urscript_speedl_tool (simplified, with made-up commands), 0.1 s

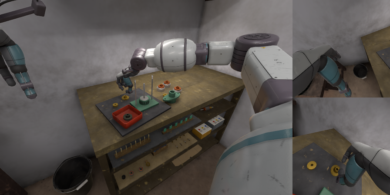R -133 387 692, -2 100 1, -72 -2 70, 14, tips 24 34 133, 26 82 135, 9 54 93. L -361 164 330, 0 100 0, 79 0 -61, 119, tips 22 14 152, 30 -130 154, 6 -130 154. Camera 447, 0 53 85, 100 0 0

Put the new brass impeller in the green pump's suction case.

right: speedl(in_tool([0.000, 0.000, 0.000, 0.00, 0.00, 0.00]), a=5)
right: rq_move(223)
right: set_thumb([0.005, 0.022, -0.009])
right: set_index([0.007, -0.035, -0.009])
right: set_middle([0.000, -0.001, -0.009])
left: speedl(in_tool([0.000, 0.000, 0.000, 0.00, 0.00, 0.00]), a=5)
left: rq_move(0)
left: set_thumb([0.000, 0.000, 0.000])
left: set_index([0.000, 0.000, 0.000])
left: set_middle([0.000, 0.000, 0.000])
